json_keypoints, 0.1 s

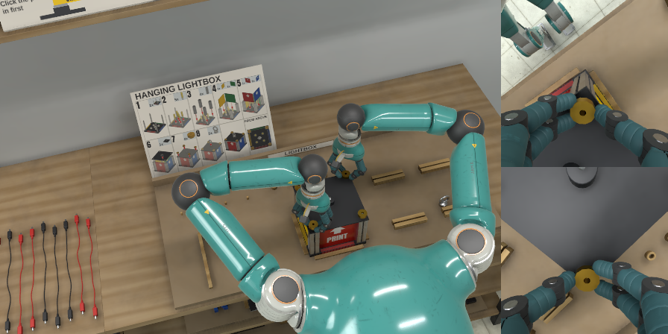R 467 -58 163, 1 0 -100, 70 72 1, 16, tips 0 -17 146, 12 16 146, -12 17 146. L 329 84 163, 0 0 -100, 62 79 0, 16, tips 0 18 145, 12 -16 146, -12 -16 146. Base. Camera -558 350 1549, 63 -8 -77, -22 -97 -8
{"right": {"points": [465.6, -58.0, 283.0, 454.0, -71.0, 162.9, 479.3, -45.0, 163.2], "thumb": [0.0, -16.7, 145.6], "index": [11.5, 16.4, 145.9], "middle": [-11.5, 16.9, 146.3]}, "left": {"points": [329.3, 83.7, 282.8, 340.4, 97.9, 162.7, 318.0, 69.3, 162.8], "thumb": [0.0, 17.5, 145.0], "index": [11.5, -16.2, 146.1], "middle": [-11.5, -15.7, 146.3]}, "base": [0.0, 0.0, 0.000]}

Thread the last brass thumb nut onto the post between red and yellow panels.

{"right": {"points": [464.4, -57.1, 282.1, 455.1, -61.1, 162.1, 475.7, -53.9, 162.2], "thumb": [0.0, -13.2, 144.1], "index": [11.5, 13.9, 145.4], "middle": [-11.5, 12.9, 144.8]}, "left": {"points": [328.8, 84.1, 281.8, 338.9, 88.4, 161.8, 319.5, 79.4, 161.8], "thumb": [0.0, 11.7, 143.1], "index": [11.5, -12.1, 145.2], "middle": [-11.5, -11.8, 145.5]}, "base": [0.0, -0.1, 0.000]}
